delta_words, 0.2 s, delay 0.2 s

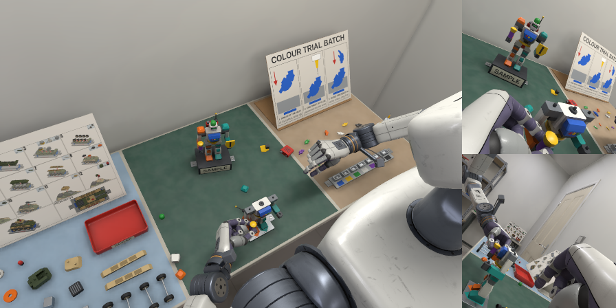R 296 809 569, -64 70 -30, -64 -71 -30, 19, tips 15 23 124, 15 71 126, 7 43 74, -10 41 66, -21 39 59. L 100 841 388, 81 36 46, 49 0 -87, 1, tips 15 -36 124, 16 -59 126, 7 -45 63, -10 -43 56, -22 -41 51. Base. Camera 960, 4 79 61, 100 -5 0

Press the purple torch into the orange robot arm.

R right 0 open 1t500500500i500501500m500500500r500500500l500500499 L up 4 tipaway 0 close 1t501492497i501508498m500500499r500500499l500500501 B500500500
